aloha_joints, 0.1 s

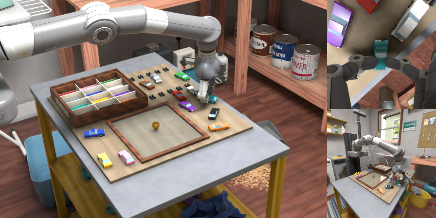R joints 15 77 24 35 -42 77 -61, 853 -82 35, 8 6 -99, 79 60 11, 13, tips 0 -20 158, 30 110 169, 0 16 161, -30 114 166. Torso joints 771. Base. Camera -33 -1313 914, 42 74 -52, 86 -51 -4
[0.254, 1.351, 0.411, 0.617, -0.732, 1.335, -1.059, 0.08, 0.000, -0.020, 0.158, 0.030, 0.110, 0.169, 0.000, 0.016, 0.161, -0.030, 0.114, 0.166, 0.771, 0.000, 0.000, 0.000]

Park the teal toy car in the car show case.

[0.258, 1.321, 0.410, 0.640, -0.730, 1.344, -1.059, 0.00, 0.000, -0.017, 0.157, 0.030, 0.114, 0.166, 0.000, 0.012, 0.158, -0.030, 0.110, 0.168, 0.771, 0.000, 0.000, -0.001]
